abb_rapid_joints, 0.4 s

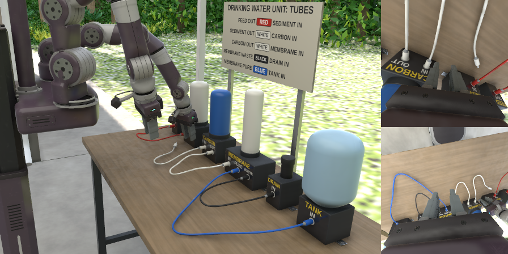R joints 40 -6 44 128 56 21 -95, 268 -278 254, 22 21 -95, -4 98 20, 28. L joints -21 67 9 73 -28 20 64, 564 36 91, 26 7 -96, -29 96 -1, 28. Torso joints 817. Base. Camera -117 -1291 636, 43 84 -32, 89 -45 2
T_ROB_R: MoveAbsJ [40.0,-6.1,43.8,128.2,56.2,20.8,-95.0], vmax, fine, tool0;
T_ROB_R: g_MoveTo 27.8;
T_ROB_L: MoveAbsJ [-20.7,67.5,9.5,72.7,-28.2,19.8,63.7], vmax, fine, tool0;
T_ROB_L: g_MoveTo 27.8;
Set_torso [816.6];
Set_base [0.0,0.0,0.0];

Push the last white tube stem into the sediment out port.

T_ROB_R: MoveAbsJ [40.0,-6.1,43.9,128.2,56.3,20.8,-95.0], vmax, fine, tool0;
T_ROB_L: MoveAbsJ [-15.2,67.7,14.6,69.3,-34.6,24.6,93.6], vmax, fine, tool0;
T_ROB_L: g_MoveTo 24.8;
Set_base [-0.1,0.0,0.0];
